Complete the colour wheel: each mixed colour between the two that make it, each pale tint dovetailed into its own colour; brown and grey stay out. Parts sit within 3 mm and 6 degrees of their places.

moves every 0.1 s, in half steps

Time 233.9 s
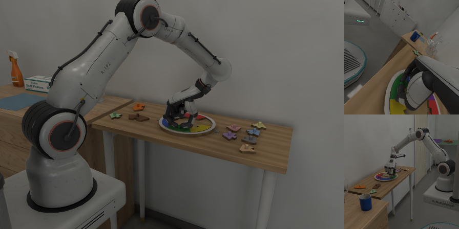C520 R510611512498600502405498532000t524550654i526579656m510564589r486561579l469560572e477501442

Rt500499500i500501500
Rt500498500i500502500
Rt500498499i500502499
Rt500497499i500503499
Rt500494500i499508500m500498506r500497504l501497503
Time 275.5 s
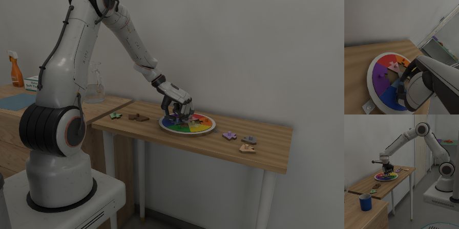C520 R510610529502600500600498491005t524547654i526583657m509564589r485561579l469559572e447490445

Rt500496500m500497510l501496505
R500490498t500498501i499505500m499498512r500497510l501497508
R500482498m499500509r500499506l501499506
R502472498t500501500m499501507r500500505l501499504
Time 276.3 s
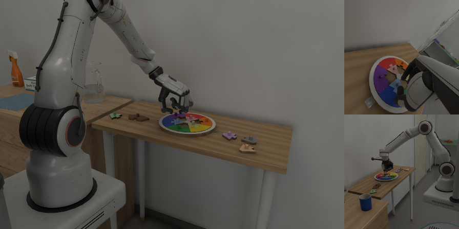C520 R505602530502600500600498498010t524544654i525590657m509561605r486558592l470555584e445487441

R411490522500466502500m500501501r500499502
R389496529500458502500
R377498533500452502500
R369498534500448502500
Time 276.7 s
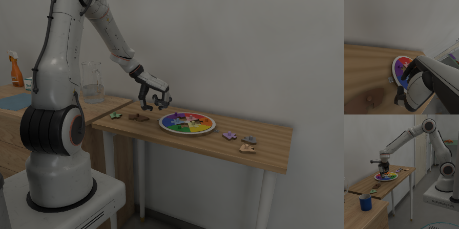C520 R481601538503600500595497530010t524544654i525590657m509562605r486557594l469555584e437484436

R369498534500448502500
R369498536500448504500
R371500536500448504500
R377502533500452504500
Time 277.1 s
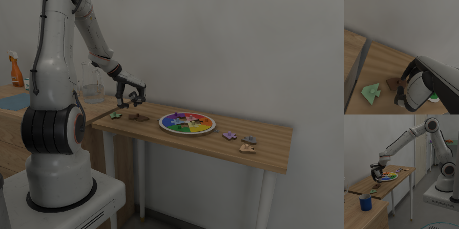C520 R453601546503600500577498564010t524544654i525590657m509562605r486557594l469555584e431482433

R389508529500456504500
R417514522500466504500
R447518514500478504500
R474518507500488504500
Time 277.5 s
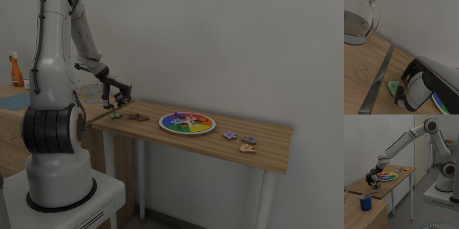C520 R437604551502600500561499579010t524544654i525590657m509562605r486557594l469555584e428483435

R492516500
R500514498
R502510498
hold
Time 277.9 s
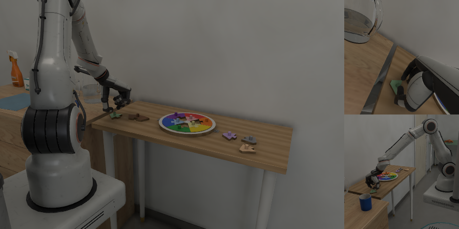C520 R436607551501600500560500580010t524544654i525590657m509562605r486557594l469555584e428484437

R500500498
hold
hold
R502498498
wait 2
R500504500
R498512500502500502500
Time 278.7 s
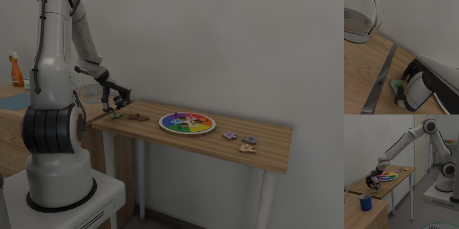C520 R436608551501600500560500580010t524544654i525590657m509562605r486557594l469555584e428484438

R498518500
R500516498t500502501i500497500
R500512498t500504500i501495500
R502508498t500504500i501495500
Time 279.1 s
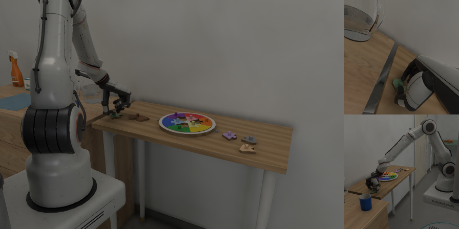C520 R436612552500600501560500580008t524546655i525588657m509562605r486557594l469555584e427485439

Rt500504500i501494500
Ri500495500
Rt500502500i500495500
Rt500503500i500494500
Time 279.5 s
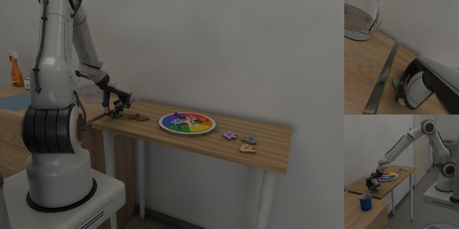C520 R436612552500600501560499580001t525550655i526582657m509562605r486557594l469555584e428485440

R500498498t500500499i500498499
Rt500502498i501496497m500500498r500500498l501501499
Rt500505497i501494496m500499495r500500496l501501496
Rt501507497i501494496r500500496
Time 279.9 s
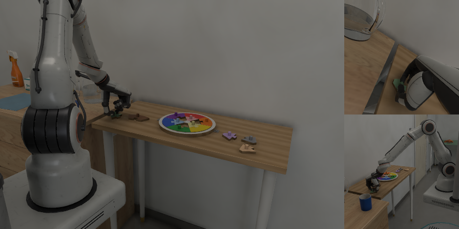C520 R436612552500600501560499580000t524550654i526580656m509562603r486557592l470556583e427485440

R500496498t501508497i501493497m500500495r500500496l501501496
R500490498m500500495r500500496l501501496
R500482498r500500496
R502472498m500500496r500501496l500501497
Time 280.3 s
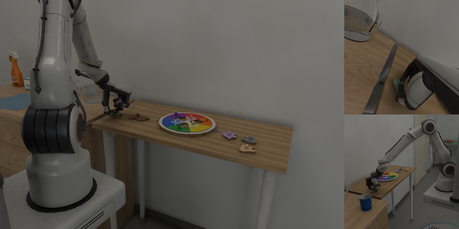C520 R436611552500600501560499580000t524551654i526580656m509561597r486557587l470557578e428485439

R506466496500502500500m500500496r500501496l500501497
R520462491500510500500
R539462484500520500500m500500496r500501496l500501497
R567470475500532500500
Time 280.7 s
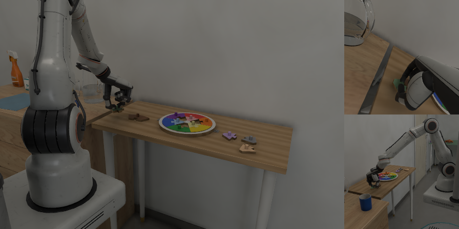C520 R440603550500600501566499575000t524551654i526580656m509561593r486558583l470558574e428483435

R591478466500544500500m500501497r499501497l500501498
R604490459498550500500
R612496457498554498500m500502498r499502499
R614500457498556498500
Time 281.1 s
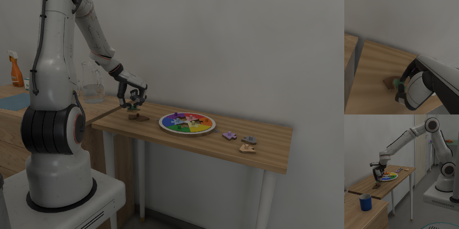C520 R461601542499600501588500547000t524551654i526580656m509563590r486559580l469559572e432482433

R614500457498558498500
R614500457498558496500
R614500455498556496500
R616498455500556496500
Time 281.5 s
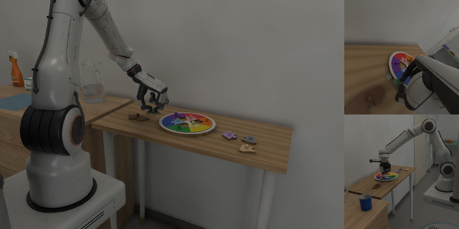C520 R485601532499600500600501507000t524551654i526580656m509564589r485560580l469559572e438484437

R612500457500556498500
R608504459498554498500
R598510462498548496500
R575514471498536496500
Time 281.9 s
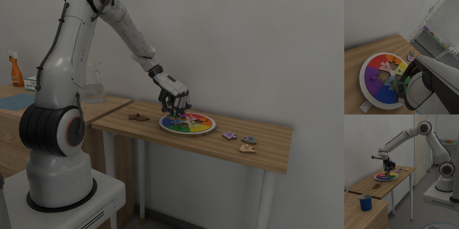C520 R508602524500600500595501468000t524551654i526580656m509564589r485560580l469559572e446488443

R549516480498524498500
R524516489498514498500
R510514496
R502510498
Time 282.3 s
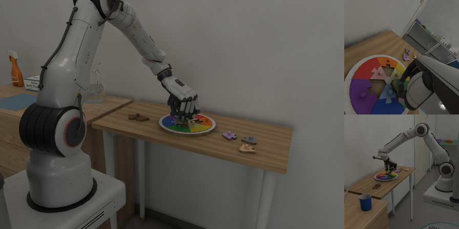C520 R515605521500600499590500457000t524551654i526580656m509564589r485560580l469559572e450491446

R500508498
hold
hold
hold
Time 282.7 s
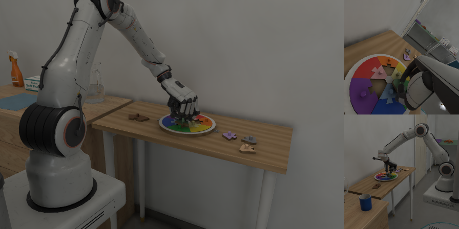C520 R515607521500600499590499457000t524551654i526580656m509564589r485560580l469559572e450492447

R502502498
R502506498502500498500
R502506496
R500504496
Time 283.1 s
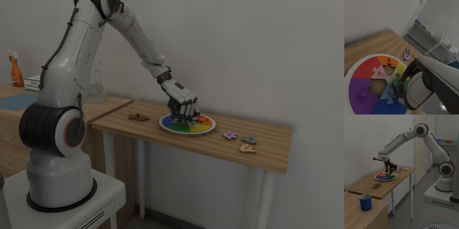C520 R515608521501600500590499457000t524551654i526580656m509564589r485560580l469559572e450492447

R502502496
R502502496
hold
R502500498
R500500500
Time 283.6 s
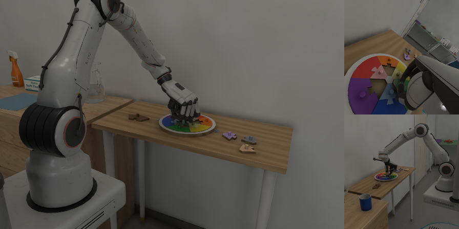C520 R516608520501600500590499457000t524551654i526580656m509564589r485560580l469559572e450492447

R498500500
R496500498
R498502496
R500504496
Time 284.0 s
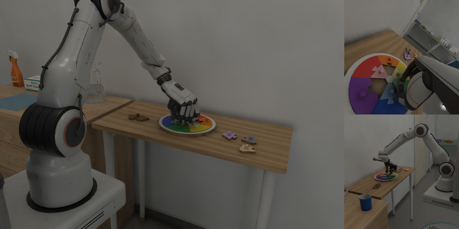C520 R515609521501600500590499457000t524551654i526580656m509564589r485560580l469559572e450492447

R502506498500500502500
R500508498
R500506498
R500502498
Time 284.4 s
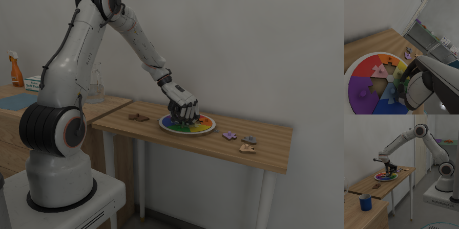C520 R515611520500600500590500457000t524551654i526580657m509564589r485560580l469559572e450493448

hold
hold
Rt501505499i501495498r500501499
R500498498t500502499i500498499
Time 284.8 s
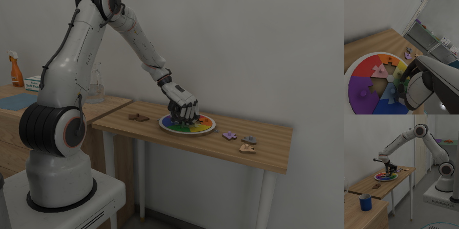C520 R515611521501600500590499457000t524551654i526580656m509564589r485560580l469559572e450493448

Rt500499500i500501500r500499500
Rr500499500
Rt500498500i500502500
Rt500498500i500502500
Rt500494500i499508500m500499503r500500502l500499502
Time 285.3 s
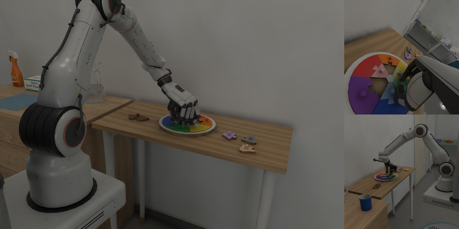C520 R515611520501600500590499457004t524548654i526583657m509564589r486560580l469559572e450493448

Rt500494500m500499508r500499502
R500492498t500497500m500497510r500498508l501497507
R500482498m500498510r500499506l501499504
R500472498m500500508r500499505l502497505
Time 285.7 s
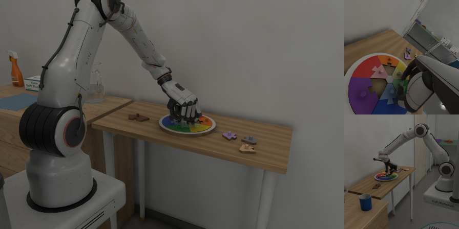C520 R515608520501600500590500457010t524544654i525589657m509560600r486558587l469557578e450492447

R502466498m500501506r500500503l501498504
R510466492500498500500r500500503l501498504
R521468481500494500500r500500503
R544478460500490500500r500500503l500500502
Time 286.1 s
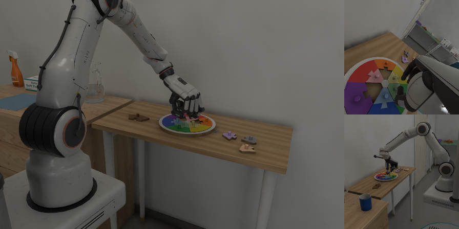C520 R518602518501600500592499460010t524544654i525590657m509561605r486558591l470554582e450489443

R568488441500486500500r500500503l500501502
R585496424500482500500r500500503
R593498418500480500500
R598498412500480500500
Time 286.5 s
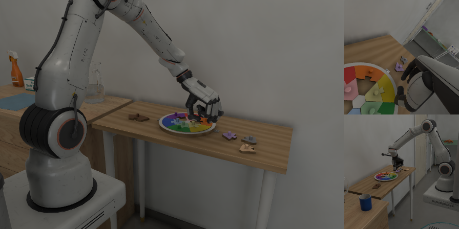C520 R537601502500600500596500473010t524544654i525590657m509562605r486557594l470555584e453485433

R598498414502480500500
R598498414502480498500
R598498414500480498500
R593504418500480498500
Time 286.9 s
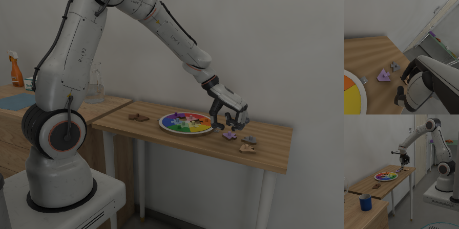C520 R558601483499600500599501488010t524544654i525590657m509562605r486557594l470555584e458483424

R587508424500482498500
R566512441500486496500
R544516460500492496500
R521518479500496498500
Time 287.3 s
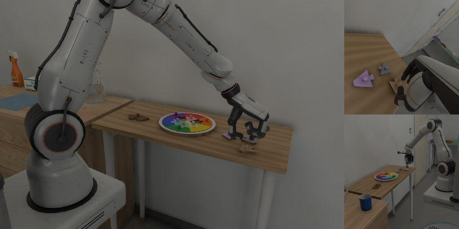C520 R571605471499600500600501498010t524544654i525590657m509562605r486557594l470555584e464484420

R508516492
R500512498
R498510500
hold
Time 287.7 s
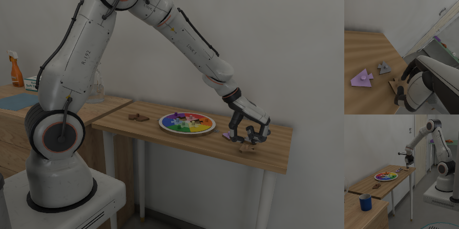C520 R571607471500600500600500498010t524544654i525590657m509562605r486557594l470555584e466485421

R498502500
hold
hold
hold
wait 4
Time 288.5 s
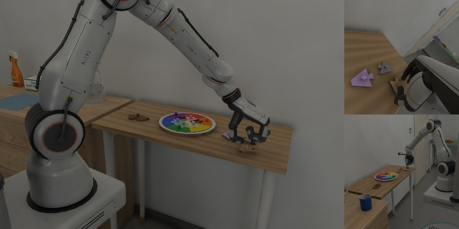C520 R571608471500600500600500498010t524544654i525590657m509562605r486557594l470555584e466485421

R498504500502500498500
R498510500
R498516500
R500516500500500498500t500502501i500497500
